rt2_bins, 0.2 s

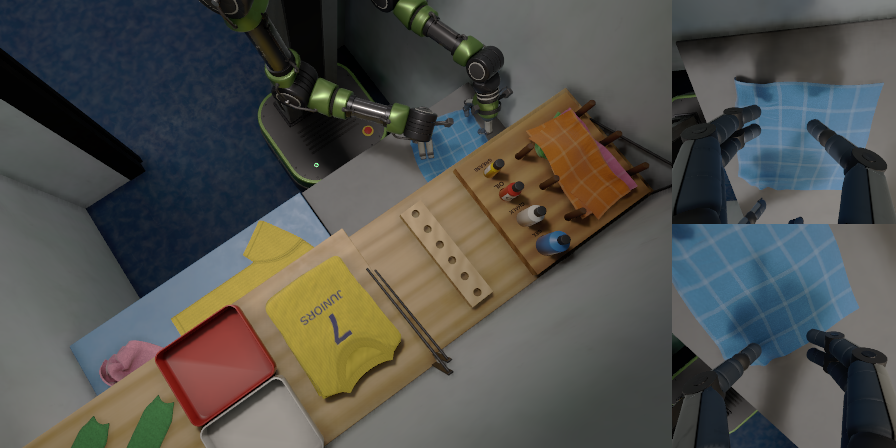R 444 105 54, 29 13 -95, 81 -56 18, 50, tips 0 -34 146, 12 33 147, -12 33 146. L 470 276 54, 2 4 -100, 98 -18 1, 50, tips 0 34 145, 12 -33 147, -12 -33 147. Base. Camera 700 -405 1376, -16 10 -98, 57 82 0

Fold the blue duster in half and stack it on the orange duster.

0 133 127 124 123 126 148 154 128 128 128 128 128 128 128 128 128 132 127 124 128 128 128 153 128 128 128 128 128 128 128 128 128 128 128 128
